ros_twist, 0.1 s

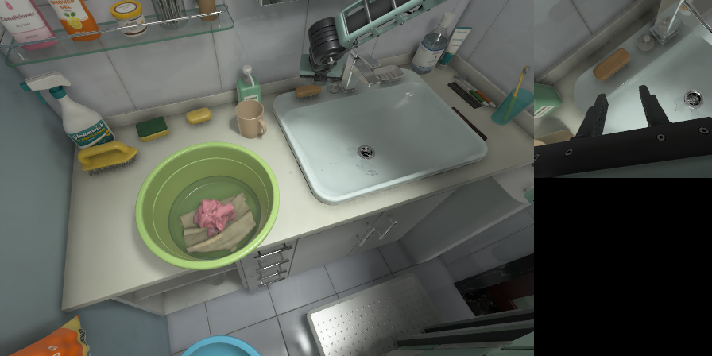R 839 133 983, 46 -25 -85, -44 -90 3, 46. Camera 222 498 1511, 52 -17 -84, -31 -95 0

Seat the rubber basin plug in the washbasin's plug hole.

twist: {linear: {x: 0.124, y: -0.185, z: -0.087}, angular: {x: -0.02, y: -0.06, z: -0.70}}
gripper: {position: 0.046}
